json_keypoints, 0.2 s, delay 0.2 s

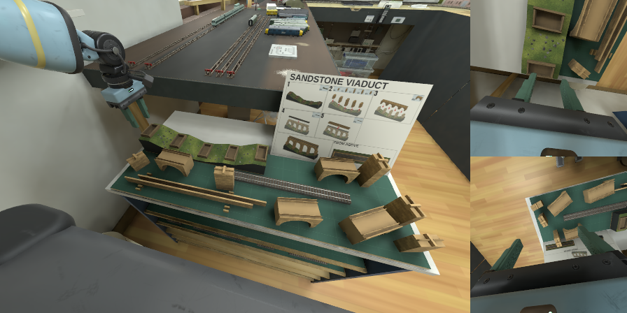R 429 -345 336, 0 0 -100, 0 100 0, 110. L 557 448 149, -1 0 -100, -100 4 1, 48. Base. Head 14 49. Camera 195 19 474, 64 16 -75, 24 -97 0
{"right": {"points": [428.5, -345.0, 456.3, 428.6, -410.0, 336.4, 428.7, -280.0, 336.3]}, "left": {"points": [558.1, 448.1, 269.2, 523.2, 449.9, 149.4, 591.3, 446.8, 148.9]}, "base": [0.0, 0.0, 0.000], "head": [0.245, 0.853]}

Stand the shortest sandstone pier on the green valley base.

{"right": {"points": [428.6, -344.9, 455.7, 428.6, -409.9, 335.7, 428.7, -279.9, 335.7]}, "left": {"points": [575.9, 450.7, 255.9, 541.6, 451.2, 135.9, 610.3, 450.8, 135.9]}}
